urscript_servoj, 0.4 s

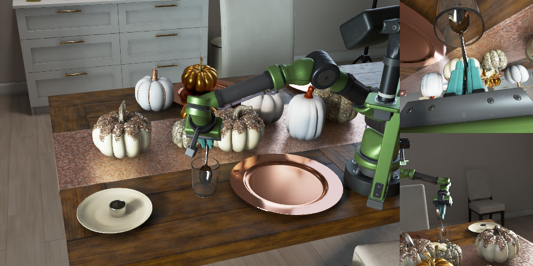R joints -53 50 -19 61 -54 105 84, 436 250 906, 16 -60 -78, 96 26 0, 9. Camera -71 1332 1552, 39 -80 -46, -89 -45 2
servoj([-0.9257, 0.8767, -0.3239, 1.0698, -0.9377, 1.8370, 1.4726])
rq_move(230)

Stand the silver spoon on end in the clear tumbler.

servoj([-0.9233, 0.8869, -0.3183, 1.0850, -0.9234, 1.8062, 1.5005])
rq_move(140)
